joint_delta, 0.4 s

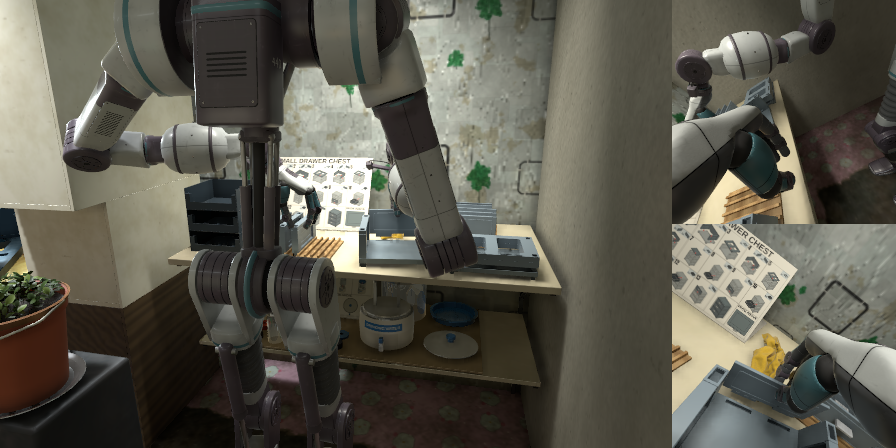R joints 17 18 -16 110 9 -74 16, 645 -171 880, 10 -1 -100, 99 8 9, 0, tips 22 48 153, 35 65 154, 7 69 154. L joints 39 57 -64 131 64 -54 -20, 364 80 901, 0 -1 -100, -13 99 -1, 27, tips 21 -34 153, 30 -81 154, 6 -82 154. Torso joints 569. Base. Camera -856 -376 1253, 93 26 -27, 26 -96 -3

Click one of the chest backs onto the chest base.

R502499502502499485504500t509535483i494481491m500486492 L500500500500500500500501t500500500i500499500m500500500 B500500500
